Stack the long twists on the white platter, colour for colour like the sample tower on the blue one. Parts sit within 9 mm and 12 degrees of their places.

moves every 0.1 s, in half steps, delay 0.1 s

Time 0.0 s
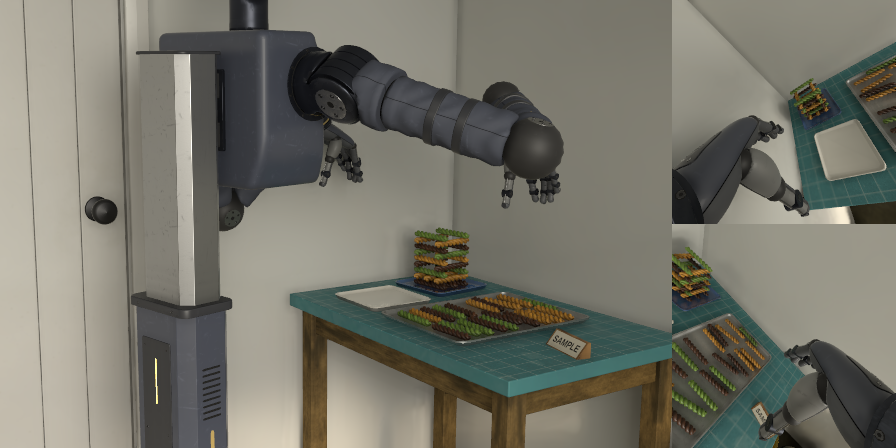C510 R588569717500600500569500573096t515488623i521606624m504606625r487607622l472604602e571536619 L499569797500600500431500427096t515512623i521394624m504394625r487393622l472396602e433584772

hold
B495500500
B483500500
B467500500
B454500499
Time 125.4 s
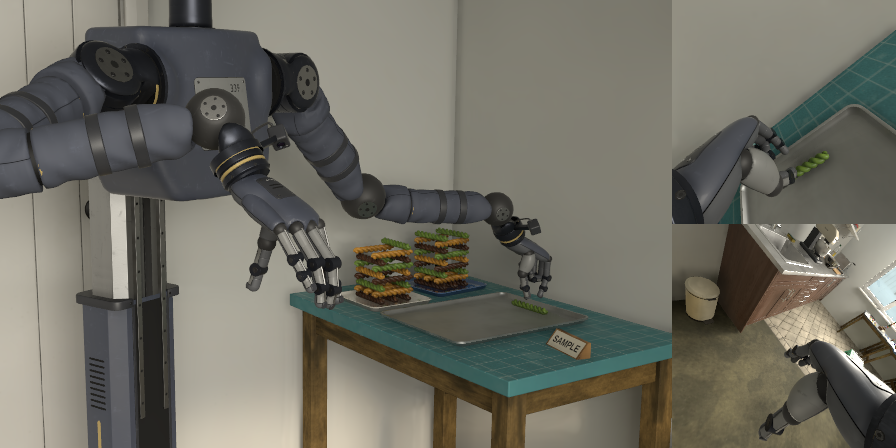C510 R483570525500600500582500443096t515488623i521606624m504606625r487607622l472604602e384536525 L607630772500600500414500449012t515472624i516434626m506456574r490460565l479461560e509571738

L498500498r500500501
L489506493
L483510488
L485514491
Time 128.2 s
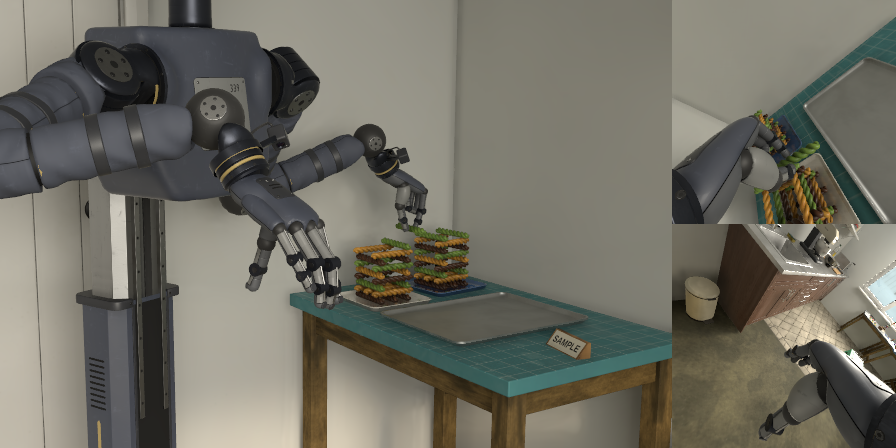C510 R483570525500600500582500443096t515488623i521606624m504606625r487607622l472604602e384536525 L532593786501600500415501447003t515466624i516442626m506455563r490458557l478459551e441570745

L404512520
L433528513
L461536508
L482526504
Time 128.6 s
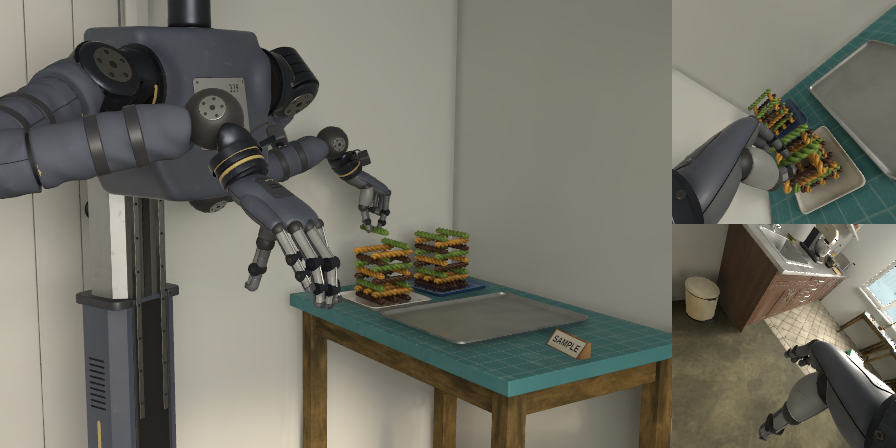C510 R483569524500600500582500443096t515488623i521606624m504606625r487607622l472604602e384536525 L517597789501600500415501447003t515466624i516442626m506455563r490457556l478458551e429568738

hold
L500502500
hold
L502504500
L502518502
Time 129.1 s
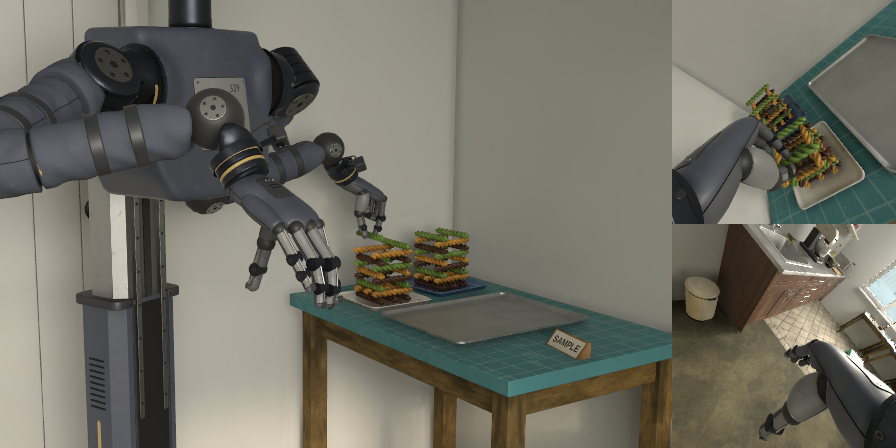C510 R483570525500600500582500443096t515488623i521606624m504606625r487607622l472604602e384536525 L516599790500600500415501447003t515466624i516442626m506455563r490457556l478458551e429569737

L502532502500498502500
L500530500
L498520500500500500500t501490497i501509497
L498510500t500497499i500503499
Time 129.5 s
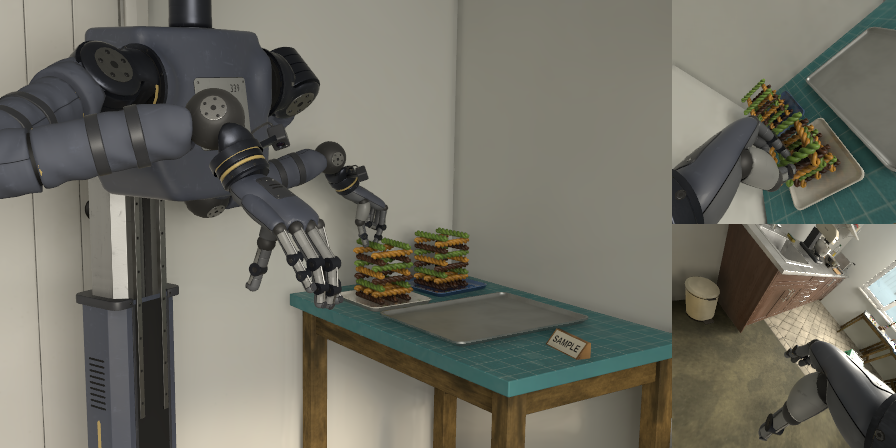C510 R483570525500600500582500443096t515488623i521606624m504606625r487607622l472604602e384536525 L516605790500600500416500446003t515466624i516442626m506455563r490457556l478458551e429571735

L500506500t500501500i500499500
Lt500502500i500498500
L500498500t500503500i500497500
L500482500t500504500i499496500
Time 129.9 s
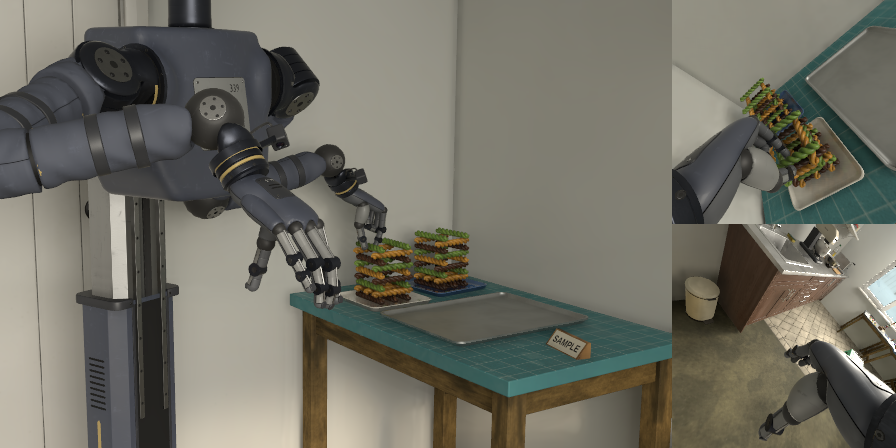C510 R483570524500600500582500443096t515488623i521606624m504606625r487607622l472604602e384536525 L516605790500600500416500446007t515469624i516439626m506455563r490457556l478458551e429571735

L500462500i499496500m500500502r500501502l500501501
L496434498t500504500i499494500m500503504r500504504l501503503
L490412497t500502500i500497500m500500505r500501505l500501504e494476525
L479402492t500505500i500494500m500502505r500501503l501502504e501490514
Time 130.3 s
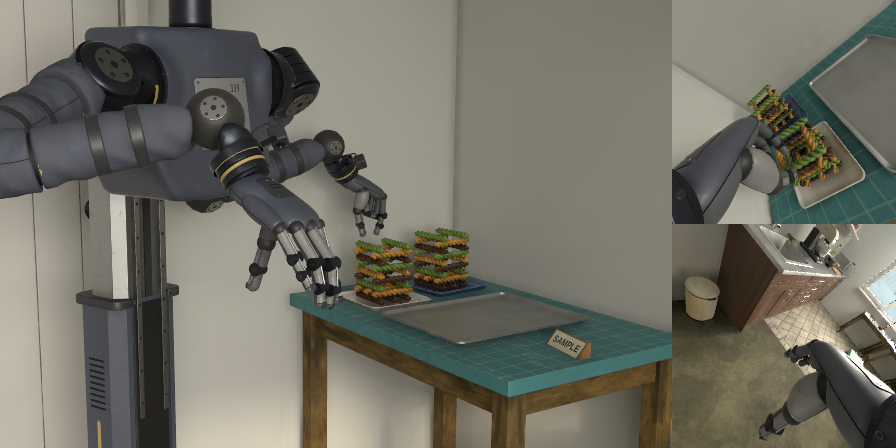C510 R483570525500600500582500443096t515488623i521606624m504606625r487607622l472604602e384536525 L515592789500600501416500446013t515473624i515433626m507457566r490460559l478460553e428567739

L469406489t500502500i500497500m500500507r500499505l501501506e509502505
L463418488t500506500i500494500l501501504e514512499
L463432488t500503500i500498500m500499504e508506499
L467452491t500507500i500494500r500500502l500500501
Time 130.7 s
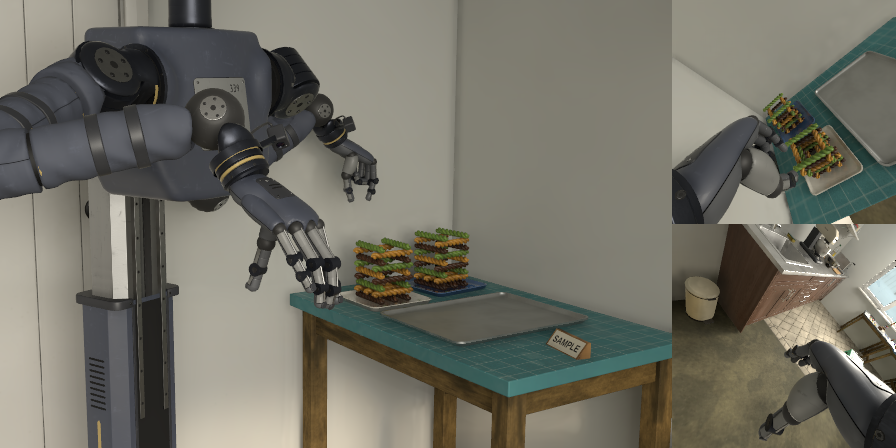C510 R483569524500600500582500443096t515488623i521606624m504606625r487607622l472604602e384536525 L508574787500600501416501446021t515478624i515428626m507457573r490459564l479461559e430568739

L475468494l500500501
L485484495r500501501
Lr500501501
hold
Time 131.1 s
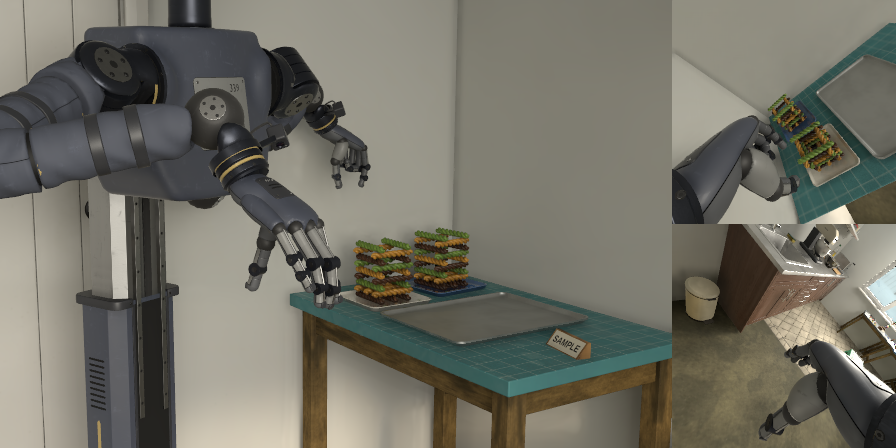C510 R483570525500600500582500443096t515488623i521606624m504606625r487607622l472604602e384536525 L504569786500600500416500446028t514483624i515423626m507456574r490460566l479461559e428566739

hold
hold
hold
hold
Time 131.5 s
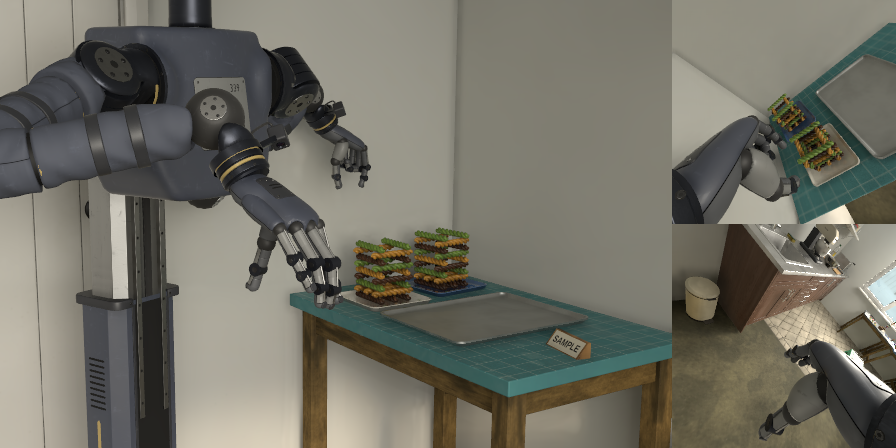C510 R483570525500600500582500443096t515488623i521606624m504606625r487607622l472604602e384536525 L504570786500600500416500446028t515483624i515423626m507456574r490460566l479461559e428566739

hold
hold
hold
hold
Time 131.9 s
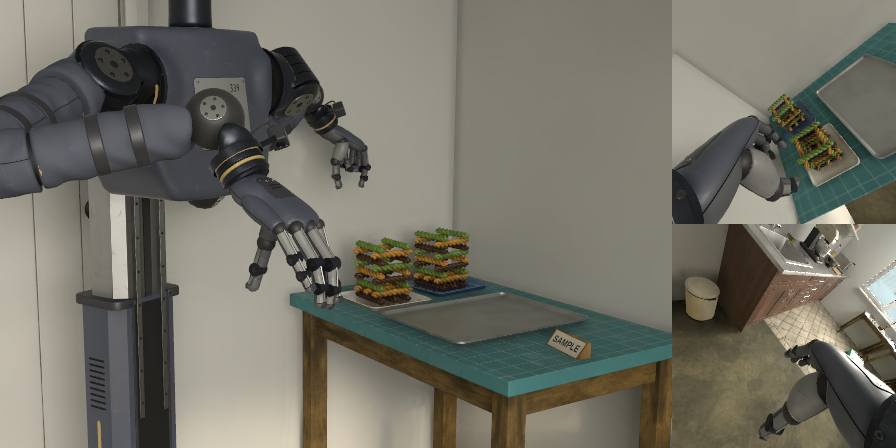C510 R483570525500600500582500443096t515488623i521606624m504606625r487607622l472604602e384536525 L504570786500600500416500446028t515483624i515423626m507456574r490460566l479461559e428566739

hold
hold
hold
hold
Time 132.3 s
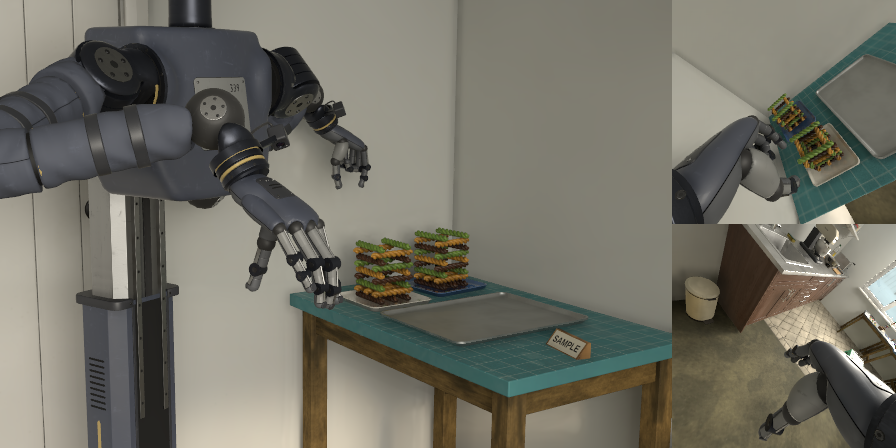C510 R483570525500600500582500443096t515488623i521606624m504606625r487607622l472604602e384536525 L504570786500600500416500446028t515483624i515423626m507456574r490460566l479461559e428566739

done
